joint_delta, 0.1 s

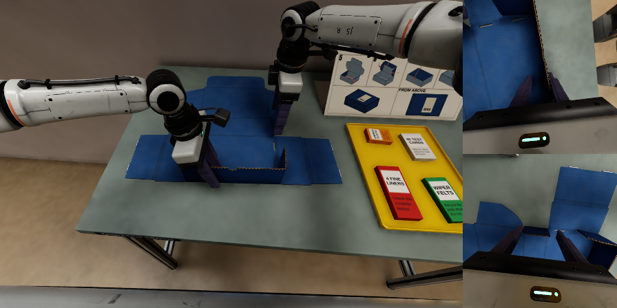R joints 96 11 -115 52 -70 74 -50, 600 -119 56, 1 0 -100, -100 4 -1, 91. L joints 80 33 -95 101 89 -68 -26, 423 51 18, -5 -28 -96, -100 5 4, 43. Torso joints 387. Base. Head 2 54. Camera 139 2 497, 59 2 -81, 3 -100 0

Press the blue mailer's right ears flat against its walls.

R495494501485504506491499 L484490495471509505476501 T499 B500500500 E500499
